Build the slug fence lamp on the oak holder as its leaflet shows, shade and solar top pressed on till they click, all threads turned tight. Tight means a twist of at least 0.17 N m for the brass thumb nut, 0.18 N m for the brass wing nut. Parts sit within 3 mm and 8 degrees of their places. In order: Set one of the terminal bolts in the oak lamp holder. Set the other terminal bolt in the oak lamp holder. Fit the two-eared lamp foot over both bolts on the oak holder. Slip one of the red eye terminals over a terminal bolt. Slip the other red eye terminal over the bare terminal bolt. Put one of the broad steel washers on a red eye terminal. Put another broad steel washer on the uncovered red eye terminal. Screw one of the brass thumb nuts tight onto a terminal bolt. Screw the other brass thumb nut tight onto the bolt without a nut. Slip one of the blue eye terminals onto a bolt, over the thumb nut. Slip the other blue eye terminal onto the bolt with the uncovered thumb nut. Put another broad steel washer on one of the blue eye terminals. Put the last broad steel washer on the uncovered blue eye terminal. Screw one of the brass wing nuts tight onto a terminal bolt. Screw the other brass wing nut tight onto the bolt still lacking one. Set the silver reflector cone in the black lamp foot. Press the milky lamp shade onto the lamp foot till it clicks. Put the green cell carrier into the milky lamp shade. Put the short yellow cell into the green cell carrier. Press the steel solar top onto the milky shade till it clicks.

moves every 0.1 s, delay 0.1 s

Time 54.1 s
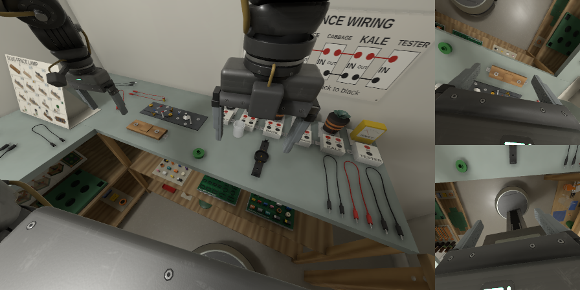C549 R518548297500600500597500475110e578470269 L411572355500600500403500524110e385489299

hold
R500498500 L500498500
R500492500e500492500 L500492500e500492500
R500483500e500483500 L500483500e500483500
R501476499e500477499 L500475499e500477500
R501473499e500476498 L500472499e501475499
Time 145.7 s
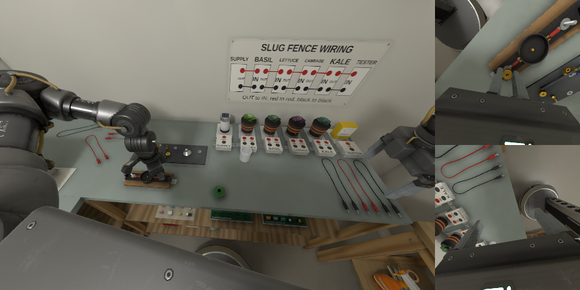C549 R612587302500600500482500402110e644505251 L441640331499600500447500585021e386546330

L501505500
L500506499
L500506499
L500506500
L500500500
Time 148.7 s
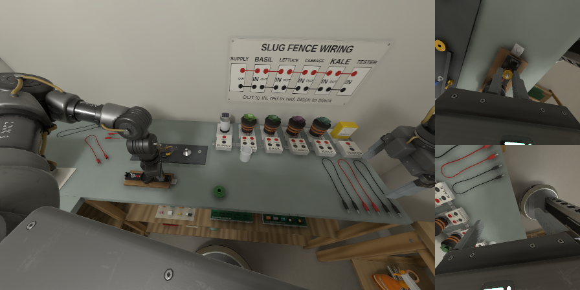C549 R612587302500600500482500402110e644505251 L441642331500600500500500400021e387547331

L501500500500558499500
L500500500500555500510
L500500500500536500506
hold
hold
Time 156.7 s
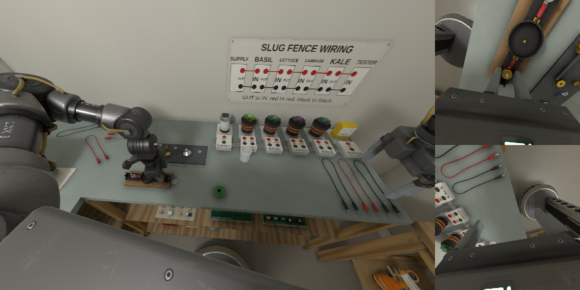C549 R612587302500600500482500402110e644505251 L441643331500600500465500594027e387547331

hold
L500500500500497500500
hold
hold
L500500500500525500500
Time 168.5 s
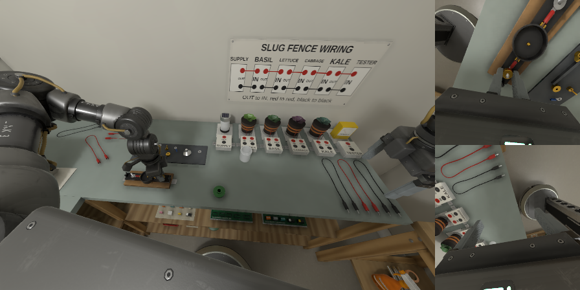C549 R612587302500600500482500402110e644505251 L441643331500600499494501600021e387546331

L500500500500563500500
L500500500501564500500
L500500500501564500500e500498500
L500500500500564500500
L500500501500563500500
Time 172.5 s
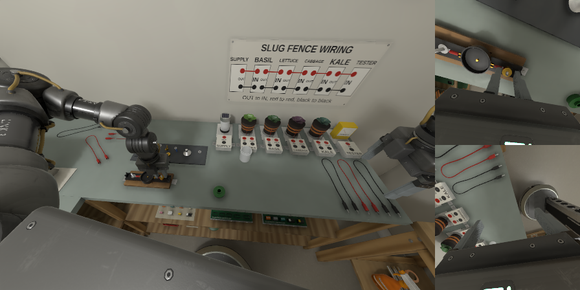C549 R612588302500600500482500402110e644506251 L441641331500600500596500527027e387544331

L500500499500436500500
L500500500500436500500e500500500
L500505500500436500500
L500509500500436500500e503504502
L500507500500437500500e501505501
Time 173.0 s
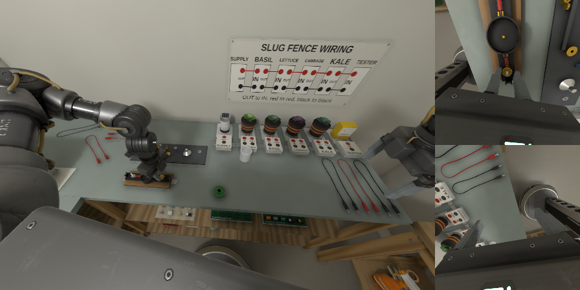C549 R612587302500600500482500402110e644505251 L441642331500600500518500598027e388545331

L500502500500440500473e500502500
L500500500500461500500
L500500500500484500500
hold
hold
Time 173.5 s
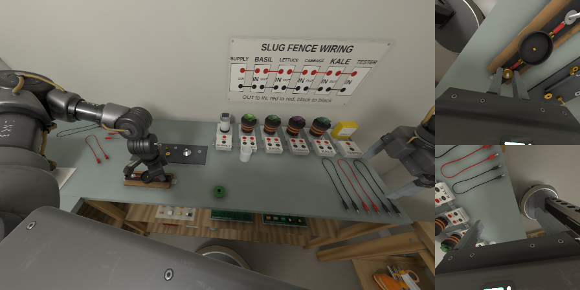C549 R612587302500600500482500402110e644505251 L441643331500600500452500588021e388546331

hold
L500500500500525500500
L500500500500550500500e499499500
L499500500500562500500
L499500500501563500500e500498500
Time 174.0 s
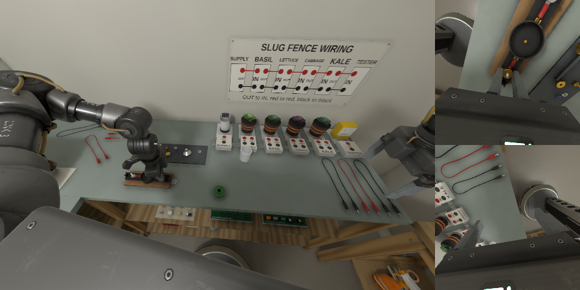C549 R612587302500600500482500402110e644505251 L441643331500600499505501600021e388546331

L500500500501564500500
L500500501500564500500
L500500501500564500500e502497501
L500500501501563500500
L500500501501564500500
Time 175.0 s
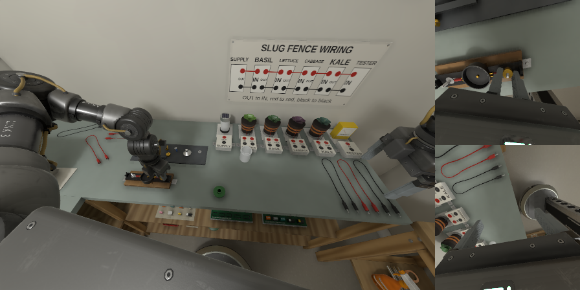C549 R612587302500600500482500402110e644505251 L441643331499600500576500435021e388546332

L501500501500564499500
L501500501500563499500
L501500501500564500500
L501500500500564499500e501497500
L501500500500564499500
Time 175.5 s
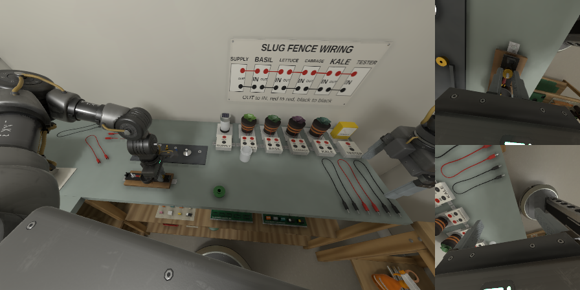C549 R612587302500600500482500402110e644505251 L441644331500600500475500403021e388545331

L501500500500560499510
L501500500500539500506
L501500500500516500500
hold
L500499500500496500500
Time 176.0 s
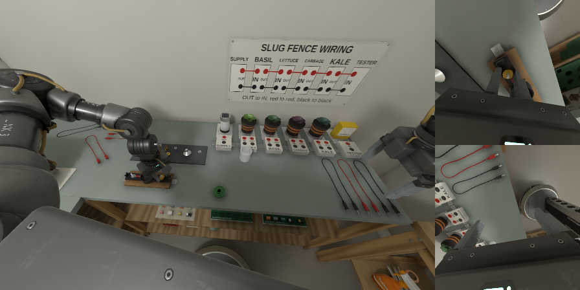C549 R612587302500600500482500402110e644505251 L441644331500600500426500432027e388545331

L500494500500475500500
L500490500500452500500
L500492499500440500500e500494499
L500497499500437500500e501496500
L500500500500436500500
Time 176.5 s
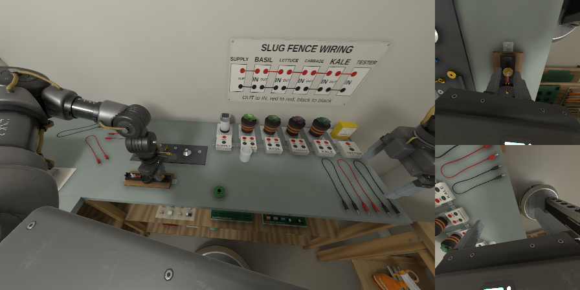C549 R612587302500600500482500402110e644505251 L441641331500600500494500400027e388543331

L500500500500436500500
L499500500500436500500e501501500
L500500500500436500500
L500500500500436500500e502497501
L500500500500436500500
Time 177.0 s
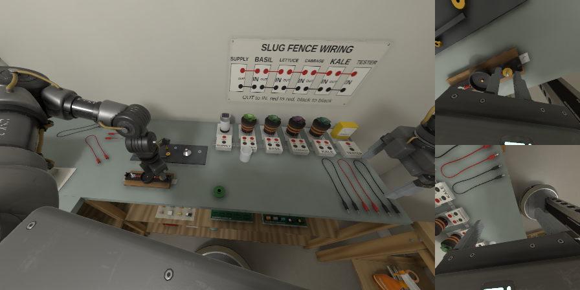C549 R612587302500600500482500402110e644505251 L441641331500600500587500451027e387543331

L500500500501436500500
L500500500500436500500
L500500500500436500500e502499501
L500500500500436500500
L500500499500437500500
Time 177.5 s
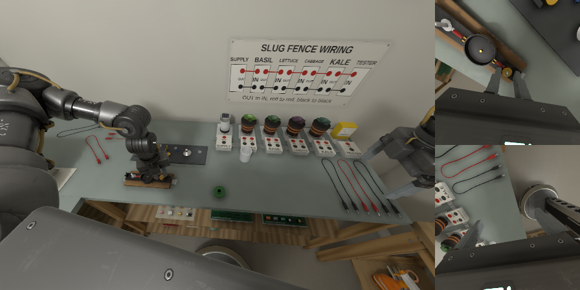C549 R612588302500600500482500402110e644505251 L441641331500600500583500556027e388544331

L500500499500436500500e500500500
L500504500500436500500
L500508500500436500500
L500507500500437500500e500505501
L500503500500441500473e501501501
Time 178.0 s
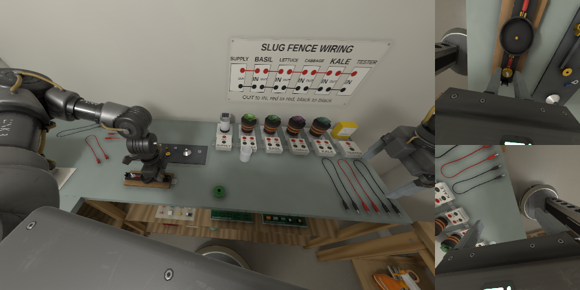C549 R612587302500600500482500402110e644505251 L441643331500600500486500599027e388545331

L500500500500460500500
hold
hold
hold
hold
L500500500500525500500
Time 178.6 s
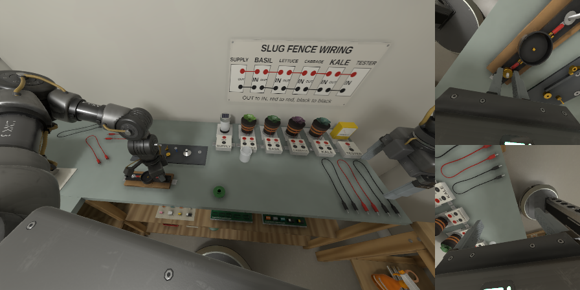C549 R612588302500600500482500402110e644506251 L441644331500600500453500588021e388546332

L500501500500549500500
L500501500500562500500e500499500
L500500500500564500500
L500500500500564500500
L500500500500564500500e500499500
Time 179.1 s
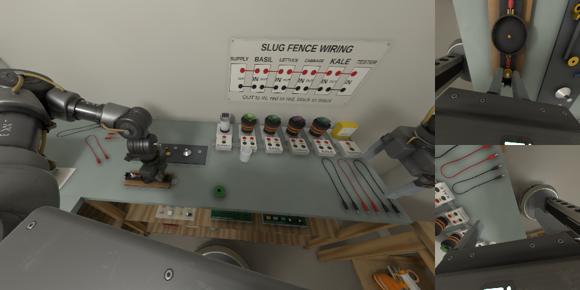C549 R612587302500600500482500402110e644505251 L441643331500600500548500588021e388545331

L500501501500563500500
L500501501500564500500e502499501
L500500501501565500500
L500500501501564500500
L500500501500564500500e499497500
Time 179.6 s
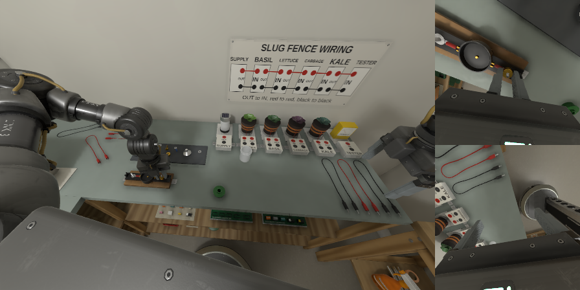C549 R612587302500600500482500402110e644505251 L441643331500600500600500496021e388545332

L500501501500564500500
L500501501501563500500
L501501501501563500500e499500500
L501500501500564499500
L501500501500565500500
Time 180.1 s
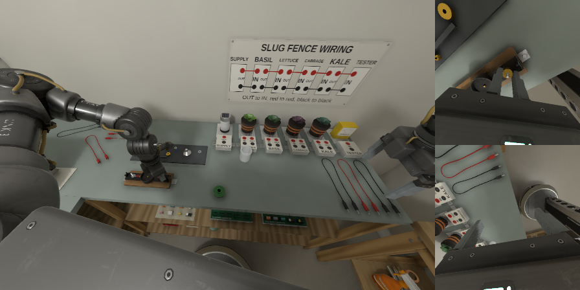C549 R612587302500600500482500402110e644505251 L441643331500600500541500409021e388545332

L501500501500564500500e499499500
L501501501500564500500
L501501501500563499500e501497500
L501501500500560499510
L501500500500539499506
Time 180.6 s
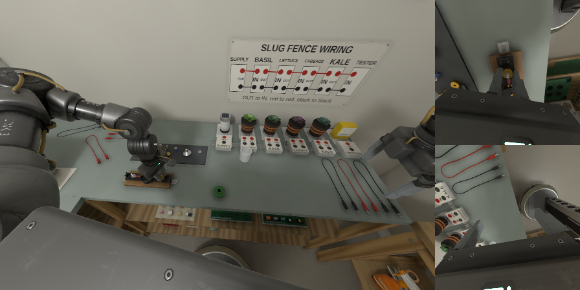C549 R612587302500600500482500402110e644505251 L441644331500600500437500422021e388544332

L501500500500517500500
hold
hold
hold
hold
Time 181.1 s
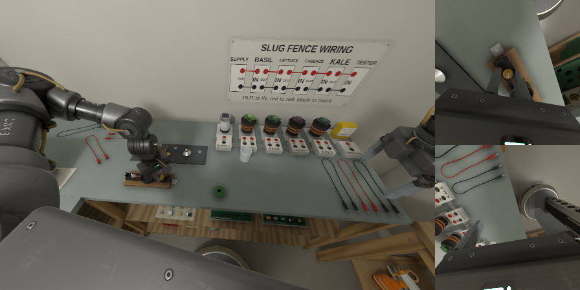C549 R612588302500600500482500402110e644505251 L441644331500600500426500433027e388544332

hold
L500500500500496500500
L500495500500475500500
L500491500500452500500
L500492500500440500500e497495498
L500496500500437500500e499498499
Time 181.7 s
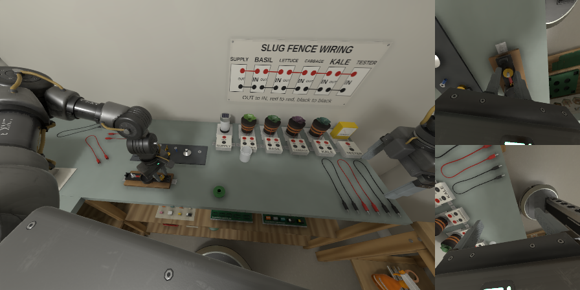C549 R612588302500600500482500402110e644506251 L441641331500600500462500408027e388543331

L500499500500437500500e500498500
L500500500500436500500
L500500500501436500500
L500500500501436500500e499500500
L500500499500437500500
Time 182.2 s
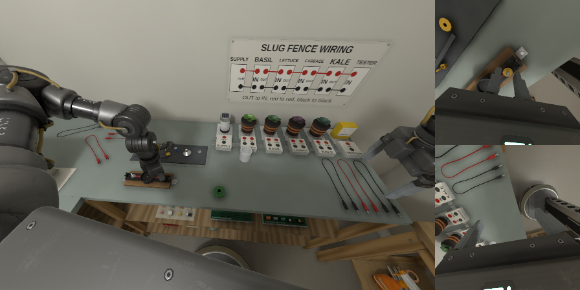C549 R612587302500600500482500402110e644505251 L441641331500600500566500425027e388543331

L500500500500436500500
L500500500500436500500e502499501
L499500500500436500500
L500500500500436500500
L500500499500436500500e502500501
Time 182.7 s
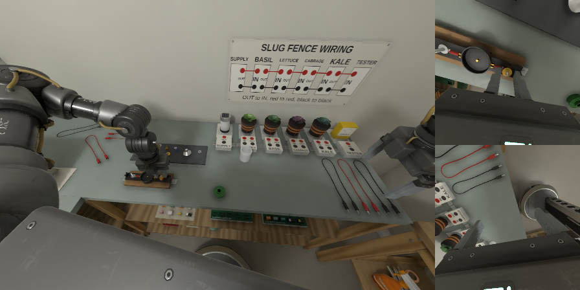C549 R612587302500600500482500402110e644505251 L441641331500600500596500526027e388543331

L500500499500437500500
L500501500500436500500
L500505500500436500500e501503501
L500508500500436500500e500504501
L500507500500436500500e501504501
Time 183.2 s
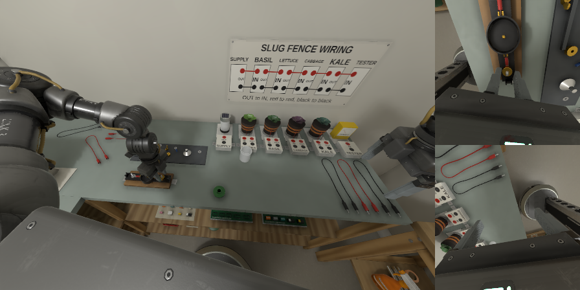C549 R612588302500600500482500402110e644506251 L441642331499600500518500598027e388544332

L500503500500441500473e499502500
L500500500500462500500
L500500500500484500500
hold
hold
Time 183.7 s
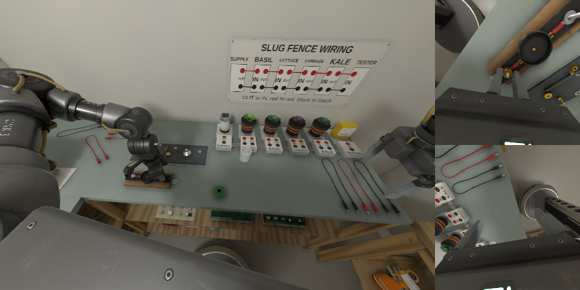C549 R612587302500600500482500402110e644505251 L441643331499600500452500588021e388545332

L500500500500500500500
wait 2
L500500500500525500500
L500500500500550500500e499498500
L500500500500563500500
L500500500500563500500
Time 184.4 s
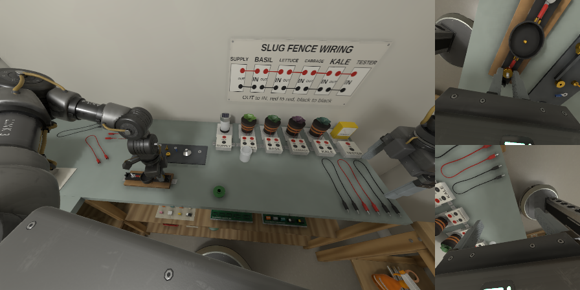C549 R612587302500600500482500402110e644505251 L441643331500600500505500600021e388545332

L500500500500564500500e499498500
L500500500500561500500
L500500500500548500500
L500500501500532500500
L500500501500523500500
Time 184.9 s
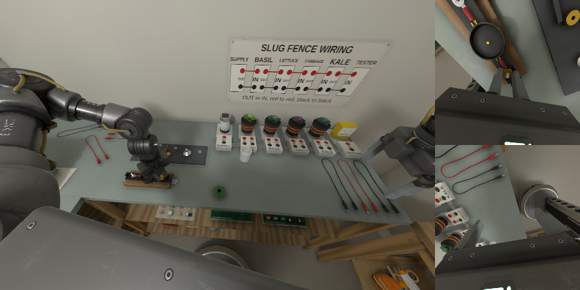C549 R612588302500600500482500402110e644505251 L441644331500600500581500558021e388545332

L500500500500495500500
hold
hold
hold
hold
L500500500500506500500
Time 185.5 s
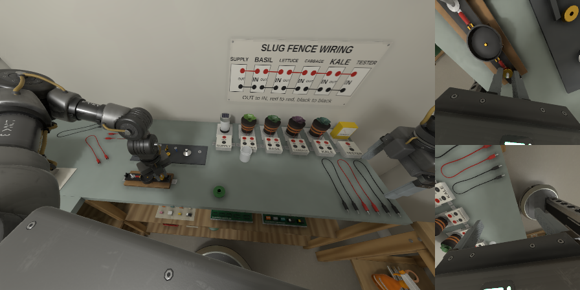C549 R612588302500600500482500402110e644505251 L441644331499600500579501561021e388545332

L500500500500512499500
L500500500500516499500
L500500501500517500500
L500500501500517500500e502497501
L500500500501516500500
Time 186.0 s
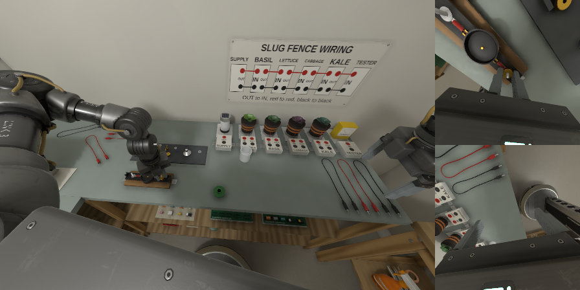C549 R612587302500600500482500402110e644505251 L441644331500600499590500543021e388545331

L500500500501513500500
L500500500500509500500
L500500500500506500500
L500500500500506500500
L500500500500506500500
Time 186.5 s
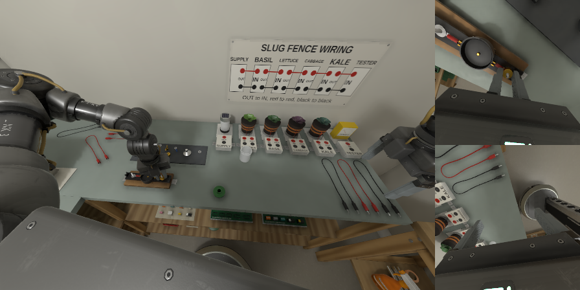C549 R612588302500600500482500402110e644505251 L441644331500600500596500527021e388545331

L500500500500506500500
L500500500500506500500
L500500500500506500500
L500500500500507500500
L500500500500507500500
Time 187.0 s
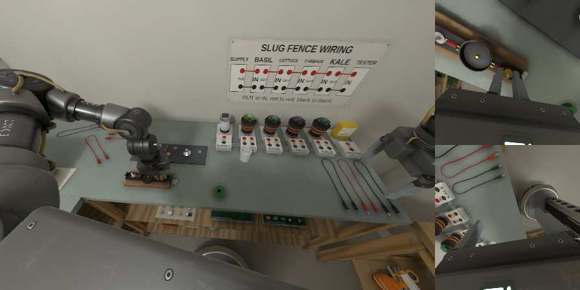C549 R612588302500600500482500402110e644505251 L441644331500600500598500518021e388545331

L500500500500506500500
L500500500500500500500
hold
hold
hold
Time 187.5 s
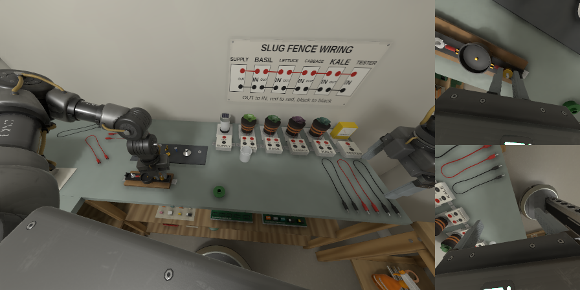C549 R612588302500600500482500402110e644505251 L441644331500600500599500515021e388545331

hold
L500500500500500500510
L500500500500500500504
hold
hold
hold
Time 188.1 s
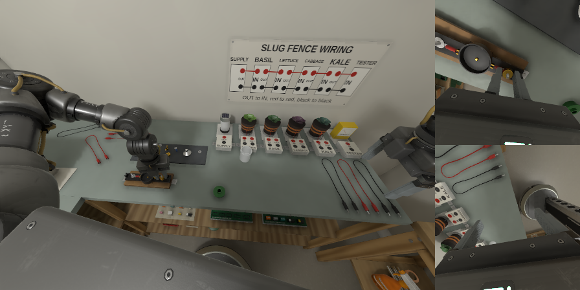C549 R612588302500600500482500402110e644505251 L441644331500600500599500515025e388545331

hold
hold
L500489500
L499480504500501500508
L498481523500506500500
L497489544500512500500
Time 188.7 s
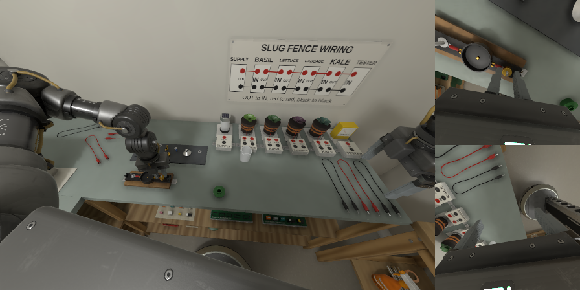C549 R612588302500600500482500402110e644505251 L441639333500600500599500513025e387542330

L496496559500516500500e509493505
L495499564500517501500
L495502563500517501500
L495505554501515500500
L497512533501510500500
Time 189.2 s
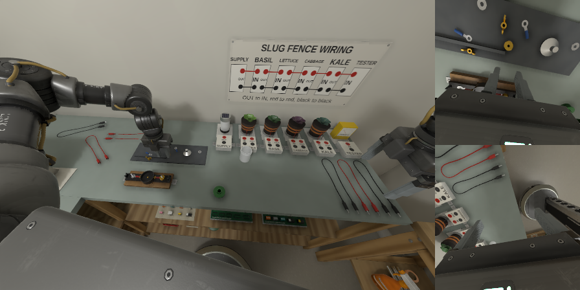C549 R612588302500600500482500402110e644506251 L439638362500600499599500486033e394540334

L498517514
L499513502
hold
hold
hold
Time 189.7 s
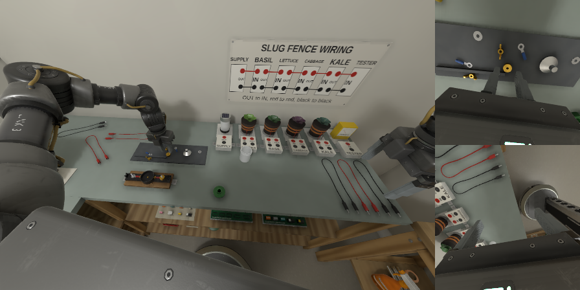C549 R612588302500600500482500402110e644506251 L438643368500600500598500480033e396543336

hold
hold
L500501500
hold
hold
hold
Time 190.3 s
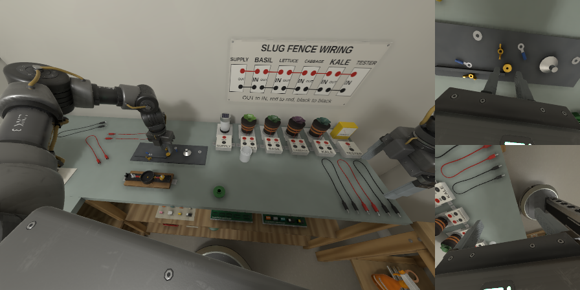C549 R612588302500600500482500402110e644506251 L438643368500600500598500480033e396543336

L500509500
L499518500
L499520500
L500514501
L500507500
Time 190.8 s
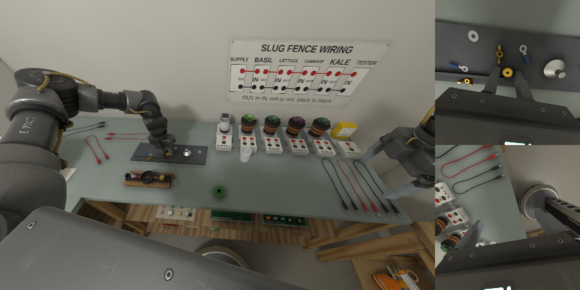C549 R612588302500600500482500402110e644506251 L438649368500600500598500480033e397548337

hold
hold
L500500500500500500468
hold
hold
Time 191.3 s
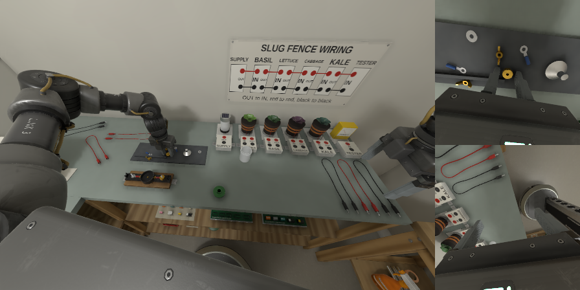C549 R612588302500600500482500402110e644506251 L438650368500600500598500480026e397548337

hold
hold
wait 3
L500496499
L499492499
L497485497500497500500e493488496
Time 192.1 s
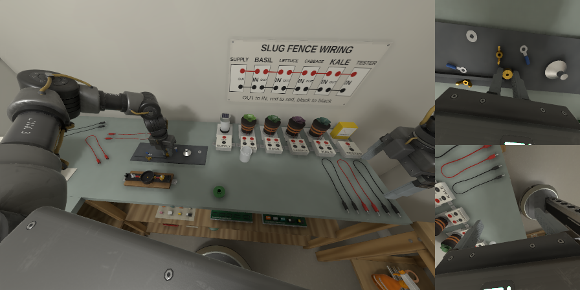C549 R612588302500600500482500402110e644506251 L438649368500600500598500480021e396547337

L494479493500493500500e491485494
L490474488500486500500
L487473483500478500500
L482477477499468500500
L478481473499460500500
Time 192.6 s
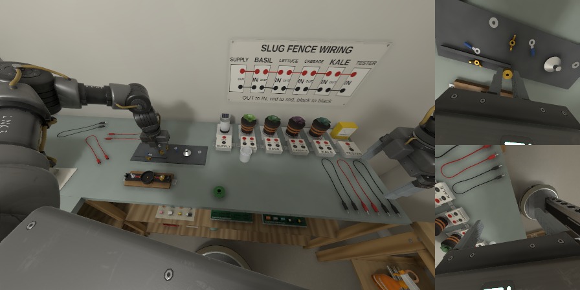C549 R612588302500600500482500402110e644506251 L432637361500600500599500511021e387541331

L474487470500455500500
L472493467500452500500e467501472
L472497465500451500500e467503470
L472499465499451500500e469506469
L473500467499454500500e470508468
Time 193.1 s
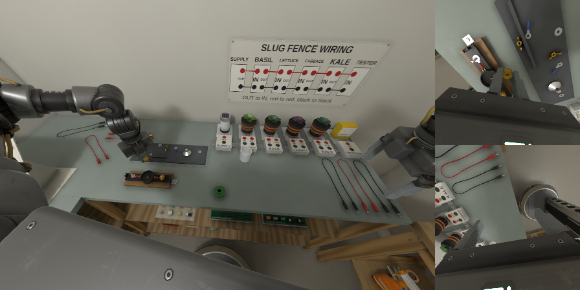C549 R612587302500600500482500402110e644505251 L418633345500600500559500581021e370542316

L476502471499459500500e475507471
L481504477500467500500
L487504483500476500500
L492504490500485500500
L496502495500492500500
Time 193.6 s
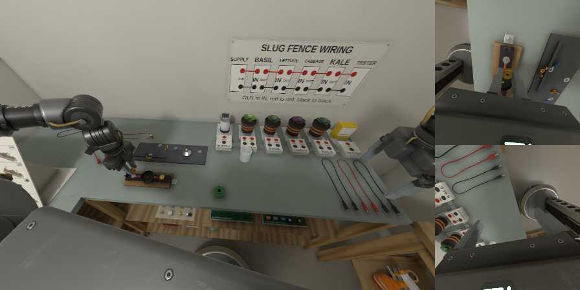C549 R612588302500600500482500402110e644505251 L410635334500600500511500599021e361546305

hold
L500500499499499500500
hold
hold
hold
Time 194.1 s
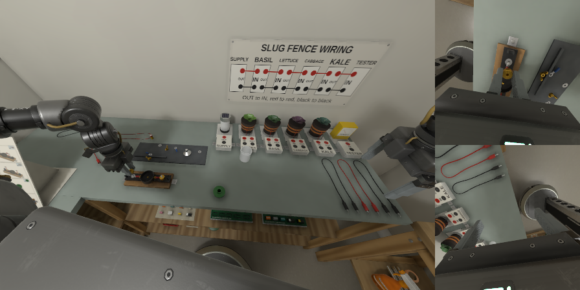C549 R612588302500600500482500402110e644505251 L409635334500600499508501600021e361546304

hold
L500500500
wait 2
L499501500
L497502500
L495503500501500500500
L495503500
L496504500
L497504500
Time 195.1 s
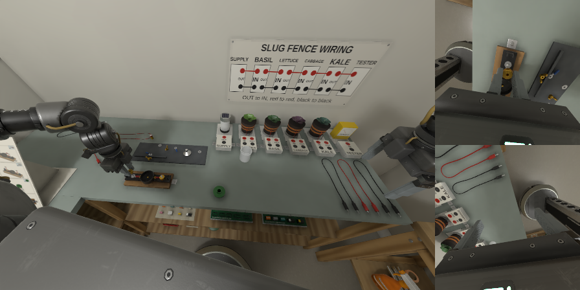C549 R612588302500600500482500402110e644505251 L408636334500600500508500600021e360547303

L497505501
L499505500
L500506500
L500506500
L500505500
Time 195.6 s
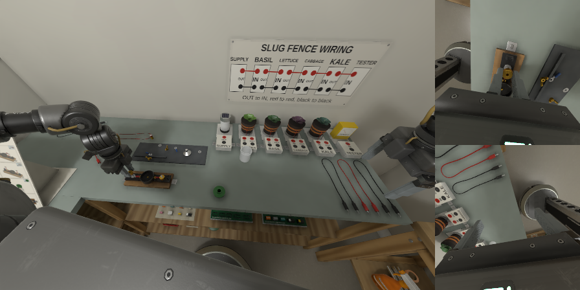C549 R612588302500600500482500402110e644505251 L407639334500600500508500600021e360548303

L500505500
L500506500
L500506500
L500506500
L500505500
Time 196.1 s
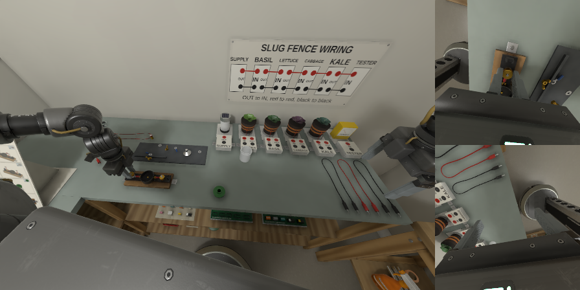C549 R612588302500600500482500402110e644505251 L407642334500600500508500600021e361549304

L500505500
L500506500
L500500500
hold
hold
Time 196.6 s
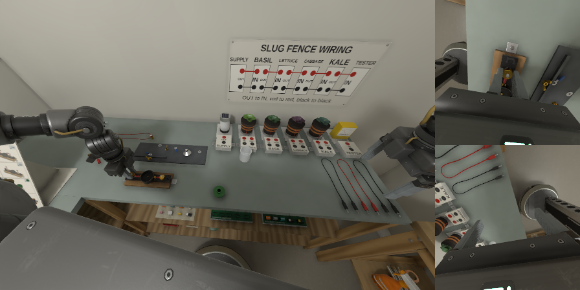C549 R612588302500600500482500402110e644506251 L407643334500600501508499600021e360549304

hold
hold
hold
L500500500500504500500
L500500500500523501500
